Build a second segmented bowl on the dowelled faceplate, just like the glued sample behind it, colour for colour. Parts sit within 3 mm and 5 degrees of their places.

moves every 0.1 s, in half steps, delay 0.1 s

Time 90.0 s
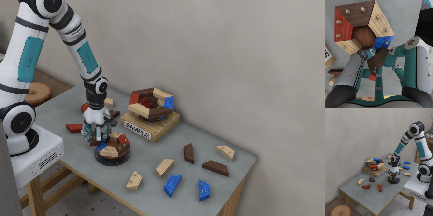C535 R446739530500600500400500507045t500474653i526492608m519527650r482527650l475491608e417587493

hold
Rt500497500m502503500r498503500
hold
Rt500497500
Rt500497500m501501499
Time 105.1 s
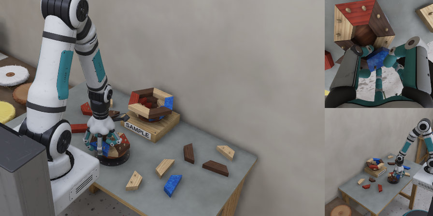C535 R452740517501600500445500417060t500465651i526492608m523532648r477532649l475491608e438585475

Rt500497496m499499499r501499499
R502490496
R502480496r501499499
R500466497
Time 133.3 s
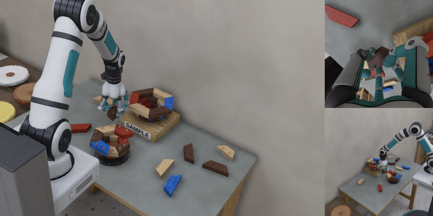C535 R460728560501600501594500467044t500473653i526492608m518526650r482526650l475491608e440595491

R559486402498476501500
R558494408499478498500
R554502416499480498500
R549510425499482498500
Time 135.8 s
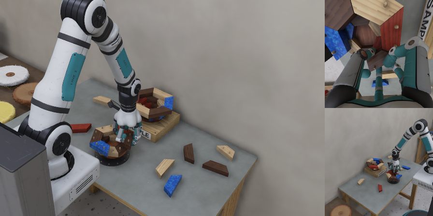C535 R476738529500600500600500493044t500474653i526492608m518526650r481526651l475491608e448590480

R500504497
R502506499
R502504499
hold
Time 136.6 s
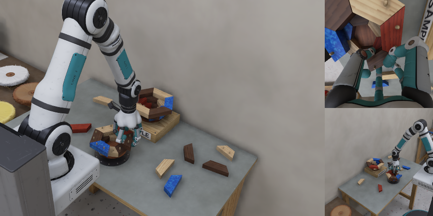C535 R476739529500600500600500493046t500472653i526492608m519527650r481527651l475491608e449591481

Rt500497500m502503500
Rt500497499m501502500r498502500
R500500497t500497499m502502499
Rt500497499m502502499
Rt500497499r498502499
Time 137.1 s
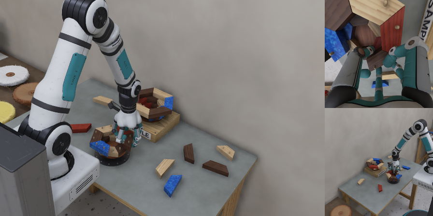C535 R476739529500600500600500493054t500468652i526492608m521530650r479530651l475491608e449591481

Rt500497499
Rt500497499m502502499
Rt500497499r499502499
Rt500497499r499502499
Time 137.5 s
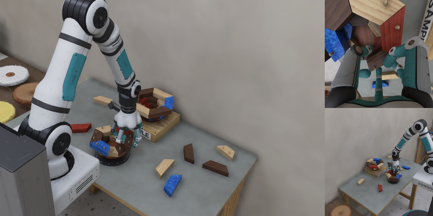C535 R476739529500600500600500493059t500465651i526492608m523531649r477532650l475491608e449591481

R500496497t500497496m500499498r500500498
R500490497r500499498
R500480497t500499497m499499499r501499498
R499466498
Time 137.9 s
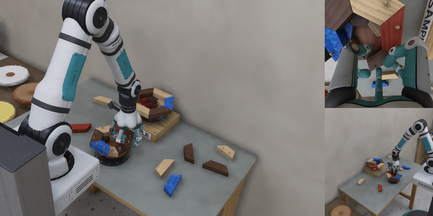C535 R476739528500600500600500493062t500462648i526492608m523532647r477532648l475491608e449591480

R503458498500502500500
R520462500500512500500
R541472501500524500500
R564482504500538500500
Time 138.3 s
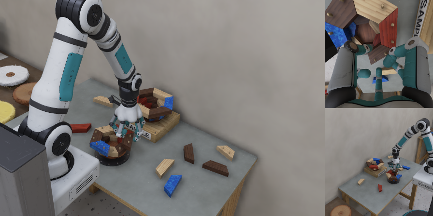C535 R478731529500600500599500490061t500461646i526492608m523531647r478532647l475491608e447588475

R579490505500548500500
R593498507500556500500
R604504508500564500500
R614508508502570499500
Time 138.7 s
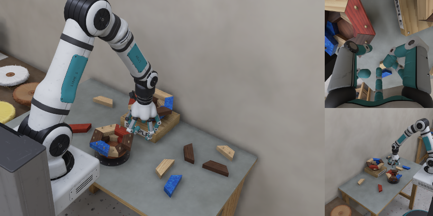C535 R494729530500600500591500458061t500461646i526492608m523531647r478532647l475491608e453590476

R623512509502576499500
R628516510500580500500
R631518511501582502500
R631520511503582500500
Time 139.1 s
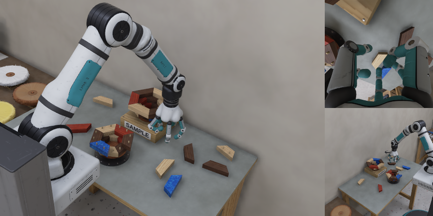C535 R520732533499600500555501416061t500461646i526492608m523531647r478532647l475491608e467599481

R631522511506582501500
R628524510507580500500
R626524510504576499500
R617524512503572498500
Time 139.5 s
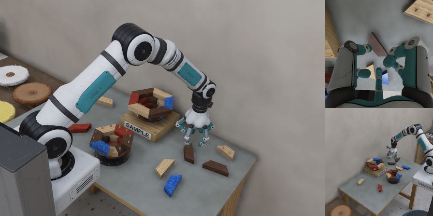C535 R548737535498600504497504400061t500461646i526492608m523531647r478532647l475491608e483614483

R608522510502568499500
R596520510500560497500
R583518510500552497500
R565514506500542497500
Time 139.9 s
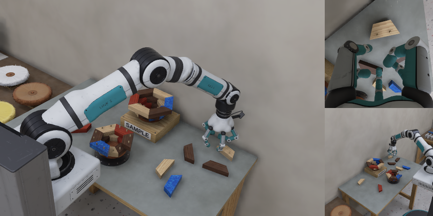C535 R572742538500600505449504414061t500461646i526492608m523531647r478532647l475491608e495633485

R548508504500532497500
R525502503500518497500
hold
R499498498502500499500
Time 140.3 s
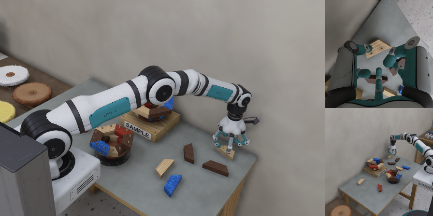C535 R583745539502600504430505429061t500461646i526492608m523531647r478532647l475491608e500646485

R497498500
hold
hold
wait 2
R494498499
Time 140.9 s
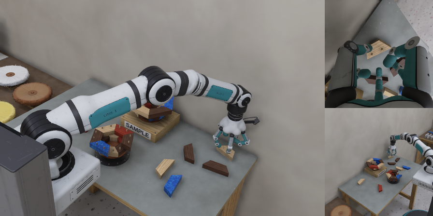C535 R583745539503600505430505429061t500461646i526492608m523531647r478532647l475491608e500646485

hold
hold
hold
R501506504
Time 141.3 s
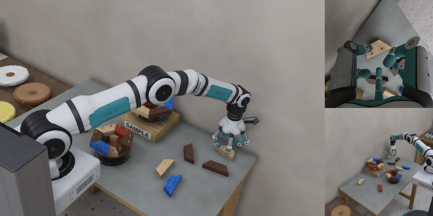C535 R582745539503600505430505429061t500461646i526492608m523531647r478532647l475491608e499646485

R502516509
R503528510
R504530512
R502534509
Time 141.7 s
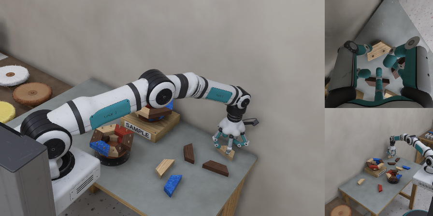C535 R583748541502600505430505429061t500461646i526492608m523531647r478532647l475491608e500651486

R501532504
R500528500
R500520500
R497510500
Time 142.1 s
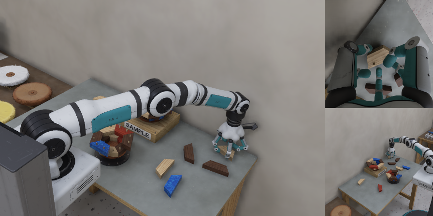C535 R584755542502600505430505429061t500461646i526492608m523531647r478532647l475491608e501659487

R497502500
hold
hold
Rt500503501m499498501r501498501
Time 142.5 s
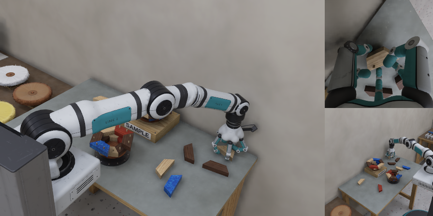C535 R584757542503600505430505429061t500461646i526492608m523531647r478532647l475491608e501661487

hold
Rt500503501
Rt500503501m498498501r501498501
Rt500503501r501498501
Rt500504501m498498501
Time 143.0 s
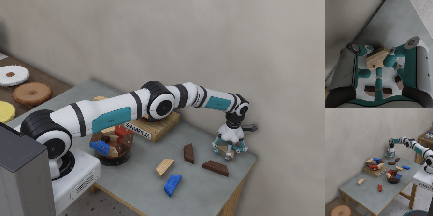C535 R584757542503600505430505429056t500465648i526492608m522529648r478530648l475491608e501661487

Rt500504501r501498501
Rt500504501m499498500r501498501
Rt500504501m499498500r502498500
Rt500504501r502498500
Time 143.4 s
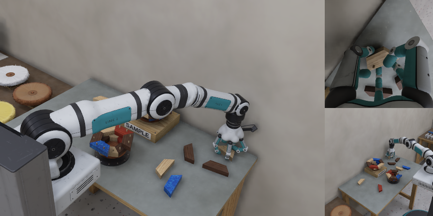C535 R584757542503600505430505429050t500469649i526492608m520528649r479528649l475491608e501661487

Rt500504500m499498500
Rt500504500r501498500
Rt500504500m499498500r501498500
R496490495t500504500
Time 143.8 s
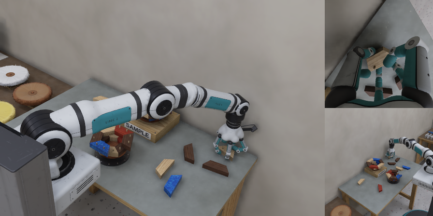C535 R584757542503600505430505429046t500472650i526492608m519527649r481526649l475491608e501661487

R495482494t500504500r501498500
R494468492t500504500
R489458488500498500500t500504500r501498500
R469452483500492500500
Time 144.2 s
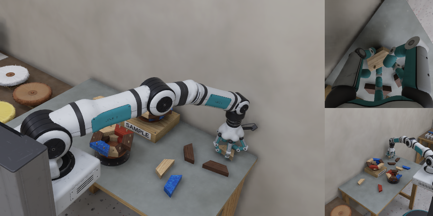C535 R583754541503600505430505429045t500473651i526492608m520527650r481526650l475491608e501656487

R446452476500488500500
R425454474500482500500
R413456471500476500500
R399458469498470501500
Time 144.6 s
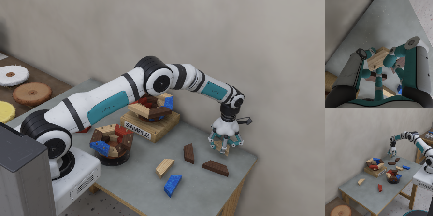C535 R574745537502600505436506423045t500474652i526492608m520528650r482526650l475491608e496635485

R386458466498466501500
R376460466498464501500
R372462464498460501500
R371466465498458501500
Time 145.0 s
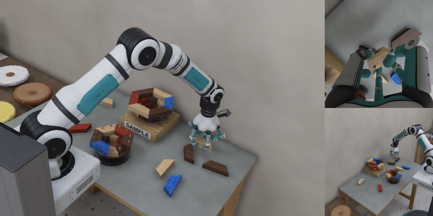C535 R551736531502600506457506410045t500474652i526492608m520528650r482526650l475491608e483612480

R369470467500456503500
R369474467500454503500
R369476467500454503500
R367478468498456501500
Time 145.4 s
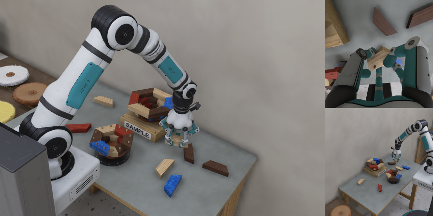C535 R523730524500600506487506401045t500474652i526492608m520528650r482526650l475491608e467595474

R369482469498458501500
R371488470498460501500
R378494472500462503500
R389500476500466503500
